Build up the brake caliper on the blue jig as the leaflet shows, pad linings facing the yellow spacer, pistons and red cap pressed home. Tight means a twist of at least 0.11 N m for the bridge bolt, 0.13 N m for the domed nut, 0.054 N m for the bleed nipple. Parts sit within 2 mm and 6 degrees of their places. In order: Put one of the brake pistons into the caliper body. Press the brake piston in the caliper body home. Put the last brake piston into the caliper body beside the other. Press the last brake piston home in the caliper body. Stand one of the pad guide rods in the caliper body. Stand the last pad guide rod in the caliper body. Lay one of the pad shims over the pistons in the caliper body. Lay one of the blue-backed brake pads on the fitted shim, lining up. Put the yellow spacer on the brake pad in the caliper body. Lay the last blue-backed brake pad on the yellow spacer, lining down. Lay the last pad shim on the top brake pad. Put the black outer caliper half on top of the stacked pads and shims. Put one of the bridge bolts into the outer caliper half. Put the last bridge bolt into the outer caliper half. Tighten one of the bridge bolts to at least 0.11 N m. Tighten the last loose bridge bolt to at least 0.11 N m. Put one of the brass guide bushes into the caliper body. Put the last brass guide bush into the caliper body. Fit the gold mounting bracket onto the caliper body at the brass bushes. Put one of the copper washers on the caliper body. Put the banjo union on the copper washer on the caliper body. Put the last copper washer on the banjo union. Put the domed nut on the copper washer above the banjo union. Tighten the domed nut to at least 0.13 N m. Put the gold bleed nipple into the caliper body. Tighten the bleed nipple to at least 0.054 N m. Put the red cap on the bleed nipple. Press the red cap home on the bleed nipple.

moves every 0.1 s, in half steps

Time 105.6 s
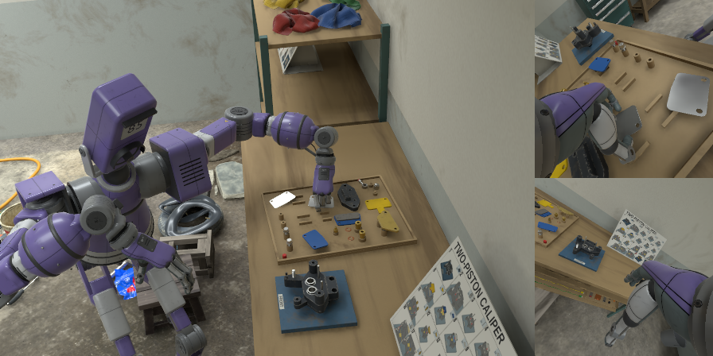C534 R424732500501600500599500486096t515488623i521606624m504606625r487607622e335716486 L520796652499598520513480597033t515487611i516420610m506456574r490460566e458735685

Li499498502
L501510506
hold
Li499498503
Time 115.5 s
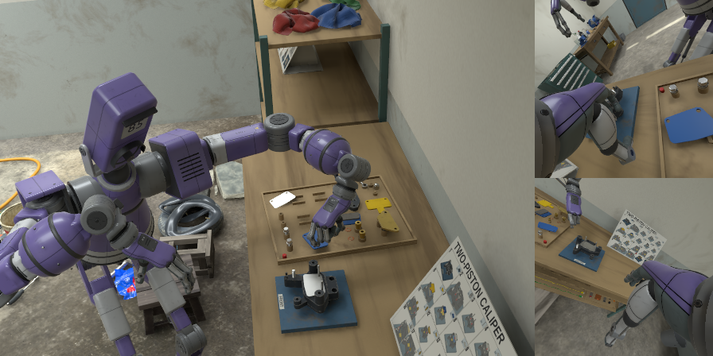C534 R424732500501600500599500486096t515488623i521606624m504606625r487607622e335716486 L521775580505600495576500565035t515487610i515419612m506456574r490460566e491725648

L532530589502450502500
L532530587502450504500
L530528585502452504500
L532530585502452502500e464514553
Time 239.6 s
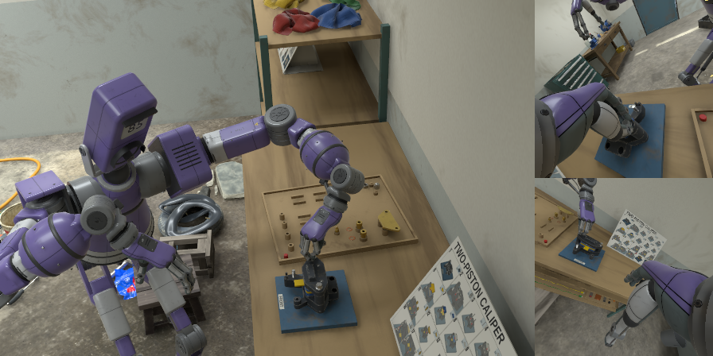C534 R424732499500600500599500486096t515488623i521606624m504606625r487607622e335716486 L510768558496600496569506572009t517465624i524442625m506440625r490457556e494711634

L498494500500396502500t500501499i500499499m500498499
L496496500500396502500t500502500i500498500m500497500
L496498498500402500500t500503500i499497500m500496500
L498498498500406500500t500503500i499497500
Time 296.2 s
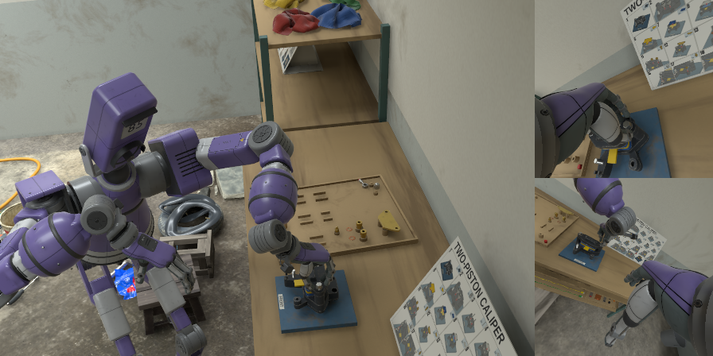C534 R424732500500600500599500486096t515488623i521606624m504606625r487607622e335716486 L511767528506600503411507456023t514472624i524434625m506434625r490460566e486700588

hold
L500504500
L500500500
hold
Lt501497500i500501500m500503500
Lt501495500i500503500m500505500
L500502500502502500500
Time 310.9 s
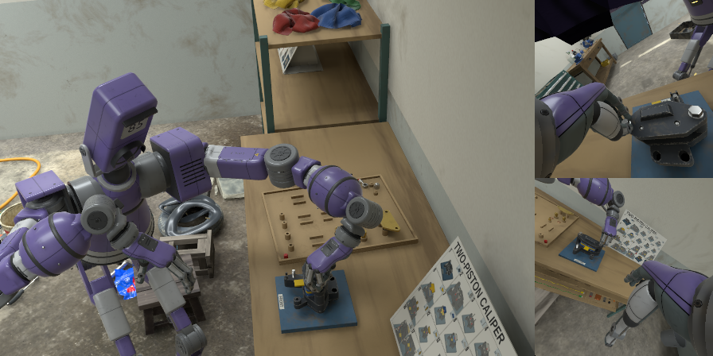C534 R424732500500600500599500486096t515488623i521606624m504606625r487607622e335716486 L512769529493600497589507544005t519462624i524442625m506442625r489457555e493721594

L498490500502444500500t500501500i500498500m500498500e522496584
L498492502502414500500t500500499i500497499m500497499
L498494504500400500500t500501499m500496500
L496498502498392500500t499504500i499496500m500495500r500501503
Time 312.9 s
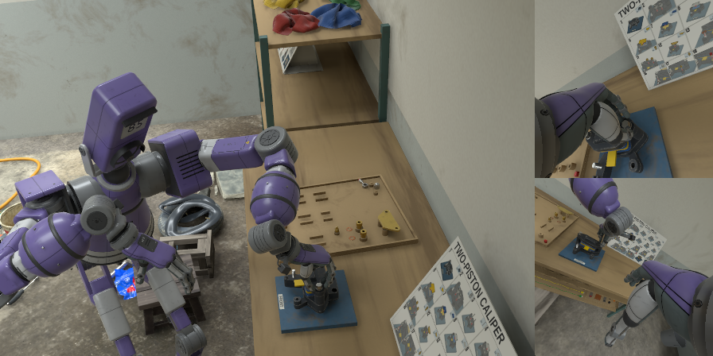C534 R424732500500600500599500486096t515488623i521606624m504606625r487607622e335716486 L511768528507600503409507459021t515471624i524436625m506435625r490460566e489706590

hold
L500500500500500502500
hold
hold
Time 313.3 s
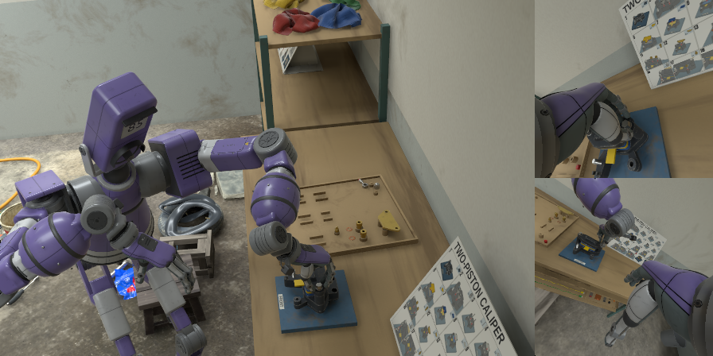C534 R424732500500600500599500486096t515488623i521606624m504606625r487607622e335716486 L511768528506600503410507456021t515471624i524436625m506435625r490460566e489706589

Lt500496500i500503500m500503500
L498502500t500495500i500504500m500504500
Lt500495500i500504500m500504500
L500502498500498498500t500495500i500504500m500504500
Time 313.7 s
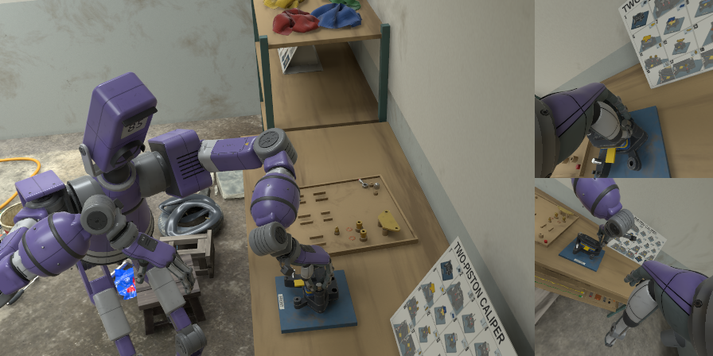C534 R424732500500600500599500486096t515488623i521606624m504606625r487607622e335716486 L511769528506600503410507456012t515466625i524439625m506439625r490460566e489706589

L500500498500500498500t500495500i500504500m500504500
L500500500502508500500t500499500i500501500m501500500
L500500502500544502500t501495498i499502499m500502499r500500499
L500500502500582502500t501490496i499504498m500505497r500500497e525498580
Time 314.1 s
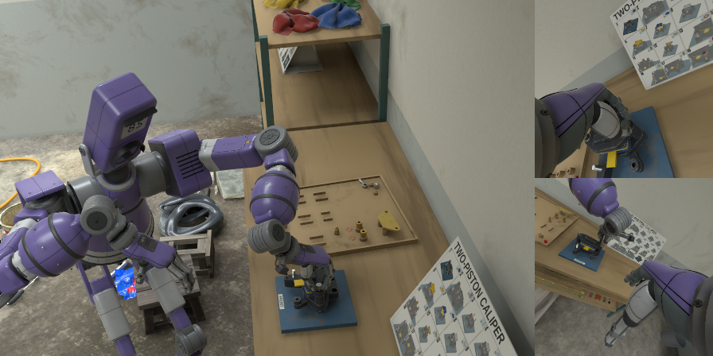C534 R424732499500600500599500486096t515488623i521606624m504606625r487607622e335716486 L511769528506600502403507475008t516464624i523442625m506439625r490460566e490705591

L500500504500606500500t501486495i499505498m499508497
L500500504500608500500t500486495i499506498m500508497r500500497
L500498504498610500500t500484494i499506498m500508497r500500497
L502500504498608502500t499484493i499507497m500508496
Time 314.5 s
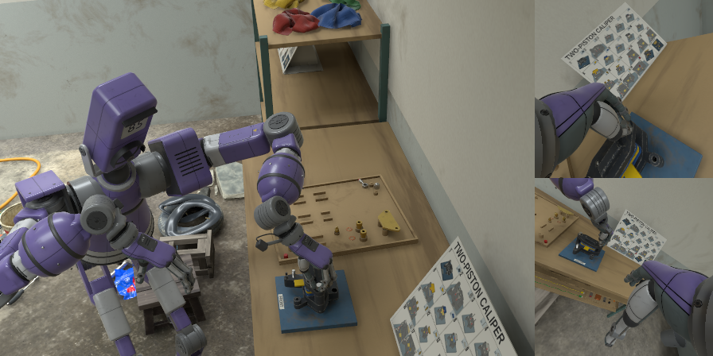C534 R424732500501600500599499486096t515488623i521606624m504606625r487607622e335716486 L511769528506600497413507550006t517462624i523443624m506441625r490460562e495707614

L502500504498602500500t499483494i499508498m499509496r500500497e506536590
L502500504500594500500r500500497e499518564
L504500502500586502500t499483494
L506500501500580502500i498507497r500499497
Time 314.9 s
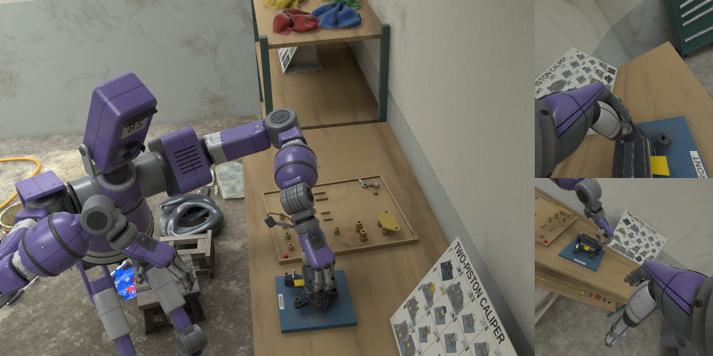C534 R424732500501600500599500486096t515488623i521606624m504606625r487607622e335716486 L511769529503600495462506592004t517462624i524444625m505441625r490460559e495711627

L506500501498576500500
L506500499498576500500
L508498499498578502500r500499499
L508498497500580502500
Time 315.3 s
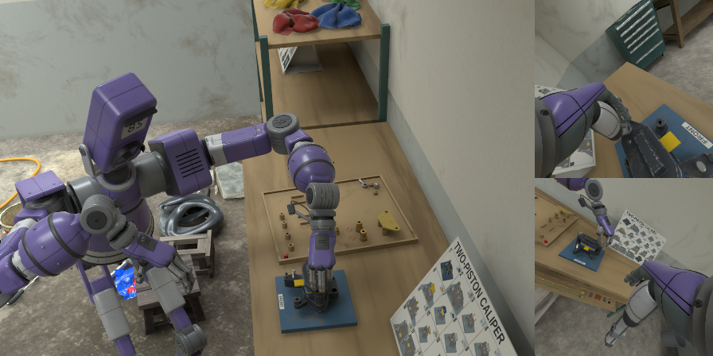C534 R424732500501600500599499486096t515488623i521606624m504606625r487607622e335716486 L511769529499600494516506599005t517462624i523443625m505441625r490458556e496714626

L508498497500590502500
L505498495498600500500t497484493r500499499
Re500500498 L505498493498604502500e496526380
L505498493498602502500
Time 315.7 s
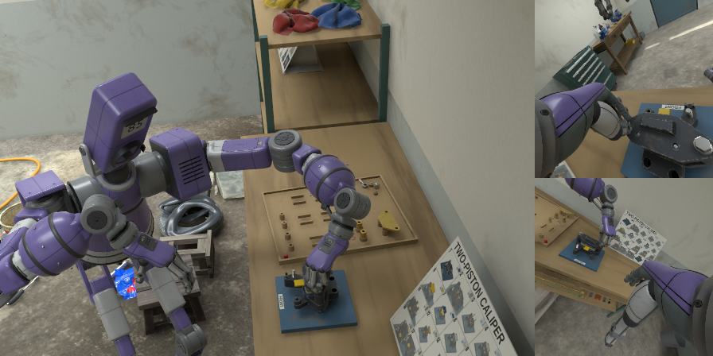C534 R424732500500600500599500486096t515488623i521606624m504606625r487607622e335716486 L512769529495600496576506565005t517462624i524443625m505441625r490457556e497719609

L503498494500578502500
L501498494500538500500
hold
Lt495484494
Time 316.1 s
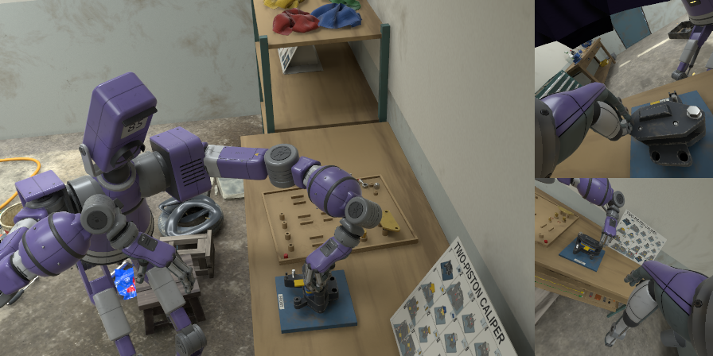C534 R424732500500600500599500486096t515488623i521606624m504606625r487607622e335716486 L512769529494600497590506543005t517462623i524443625m505441625r490457555e494721594

Lt495485494
L499496494t498493498i499503499m500504498
L499494494500498500500t501500500i500499500m500499500
L499492494500474500500t500501500
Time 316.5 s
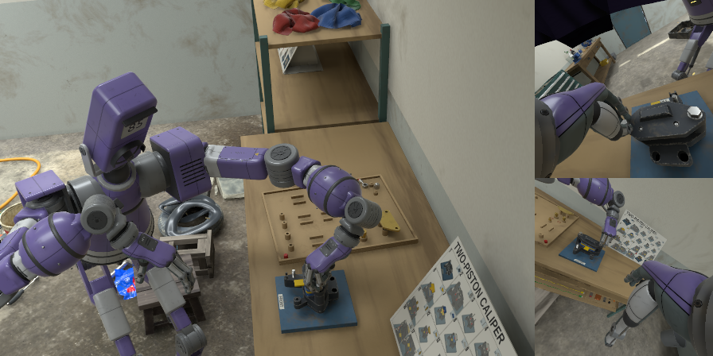C534 R424732500500600500599500486096t515488623i521606624m504606625r487607622e335716486 L512769529495600497589506545008t518464624i524441625m505441625r490457555e494721594

L500490496500436500500t500501500i500498500m500498500
L498492502500408500500t498501499i500498500m500497500
L496494504498398500500t499501499i500497500m500496500
L496496500498396500500t498505500i500496500r500502504
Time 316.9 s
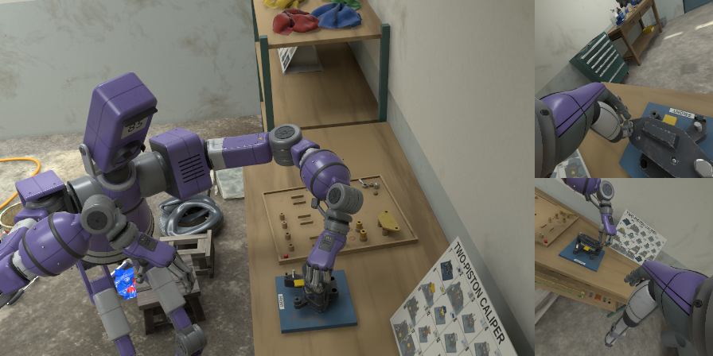C534 R424732500500600500599500486096t515488623i521606624m504606625r487607622e335716486 L512767529498600495544505590013t517466624i524438625m505437625r490457555e497717615

L496498500498408500500t498505500i500495500m501497500r500503506
L496500500498418500500i500497500r500503507
L496500498498424500500t499502500i500499500r500501506
L496500498498426500500r500500505
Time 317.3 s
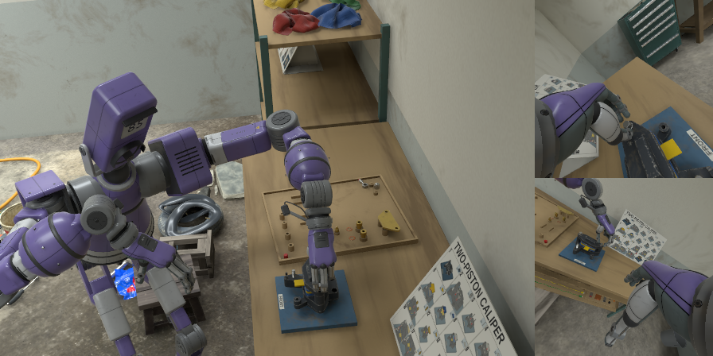C534 R424732500500600500599500486096t515488623i521606624m504606625r487607622e335716486 L511767529501600494488506599020t516470624i524435625m506435625r490460563e495713628

L498500498500426500500e495478505
L500500498500424500500e499488490
L500500498500416500500e503498473
L500498498498402498500
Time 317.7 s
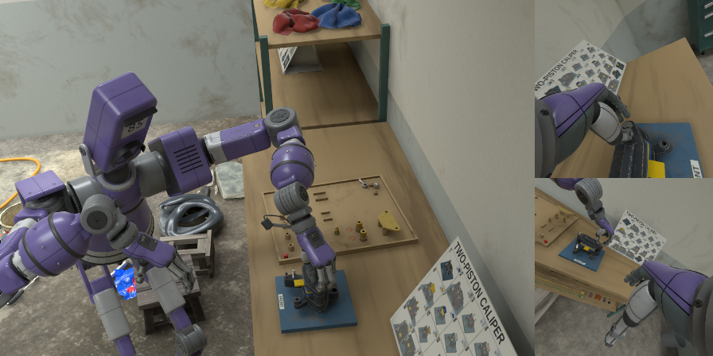C534 R424732500500600500599500486096t515488623i521606624m504606625r487607622e335716486 L511767529504600496436506577021t515471624i524435625m506435625r490460566e495710626

L500500496500392498500e499480420
L500500496500384498500
L500504496500380500500
L502506496500378500500
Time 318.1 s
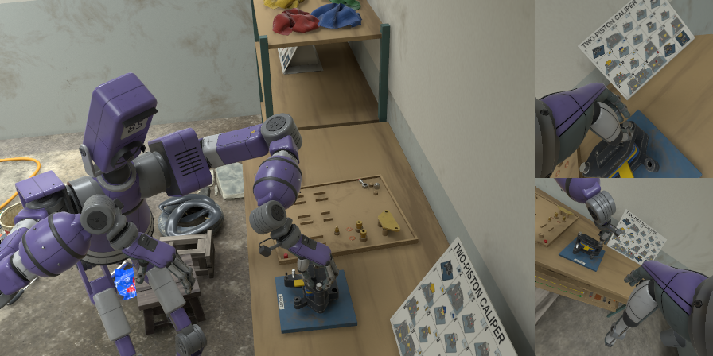C534 R424732500500600500599500486096t515488623i521606624m504606625r487607622e335716486 L511768528507600499400507507021t515471624i524435625m506435625r490460566e493705607

L500506496502390500500e472500384
L498506498504418500500
L498504500502450500500
L500502500500478500500
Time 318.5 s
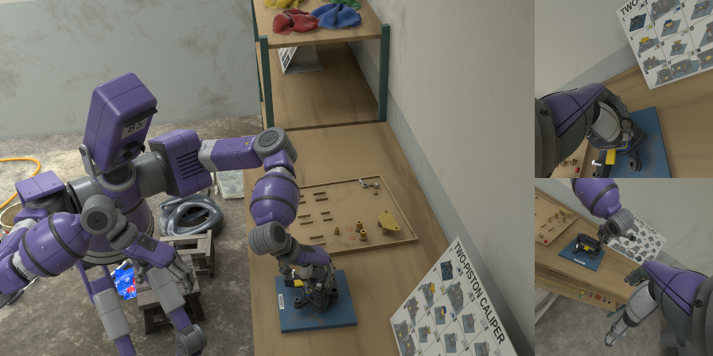C534 R424732500500600500599500486096t515488623i521606624m504606625r487607622e335716486 L511768528506600503410507457021t515471624i524435625m506435625r490460566e489705590

hold
hold
L500500500502500500500
hold
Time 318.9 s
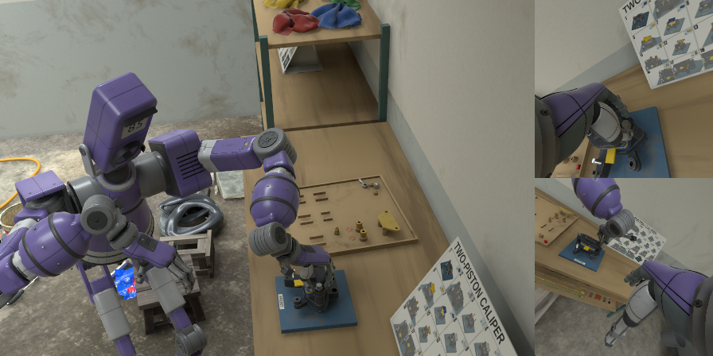C534 R424732500500600500599500486096t515488623i521606624m504606625r487607622e335716486 L511768528506600504410507456021t515471624i524435625m506435625r490460566e489705589

hold
L500502500t500497500i500504500m500504500
L500502500498502500500t500496500
L500502500498500500500i500504500m500504500
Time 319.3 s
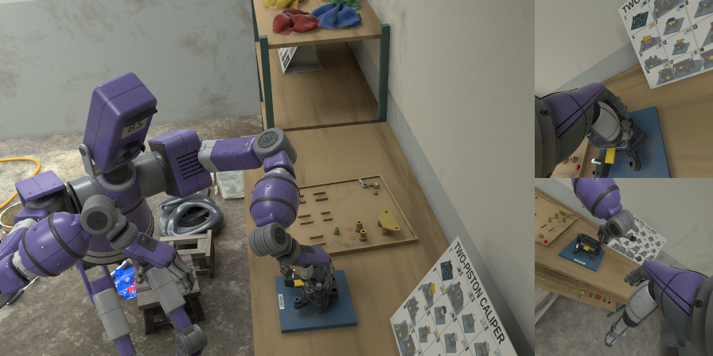C534 R424732500500600500599500486096t515488623i521606624m504606625r487607622e335716486 L511769528506600503410507457015t516468624i524438625m506438625r490460566e489705589

Lt499497500i500504500m500504500
Lt499497500i500504500m500504500
L500500500500508500500i500504500m500504500
L500500500500544500500t500497500i500503500m500499500
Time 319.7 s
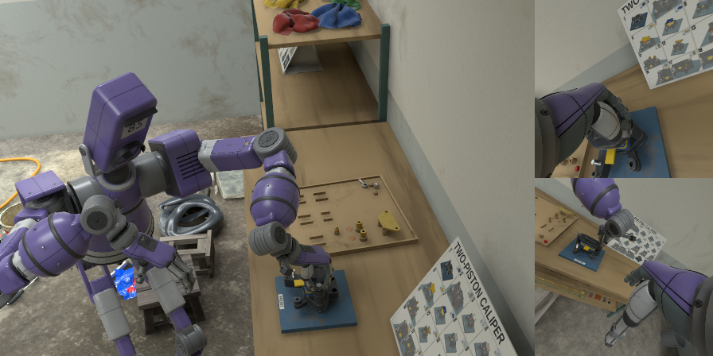C534 R424732500500600500599500486096t515488623i521606624m504606625r487607622e335716486 L511769528507600503408507461010t515466624i524442626m506441626r490460566e489705589

L500500502500584500500t501495499i499503499m500503499
L498500504500604500500t502488496i498506498m500506497r500500497
L498500504500608500500t502482493i498508497m500510495e526516616
L500500504500612502500r500500497
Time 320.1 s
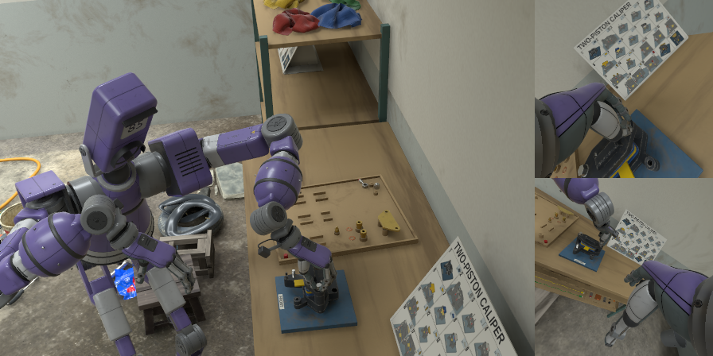C534 R424732500501600500599500486096t515488623i521606624m504606625r487607622e335716486 L511769529507600498405507532006t517463623i523443625m506442625r490460563e494705608

L502498504498610502500t500483494i498509497m499510496r500500497
L502498502498602500500
L502498502498594500500t499484494r500500497
L502500502500588500500r500499497
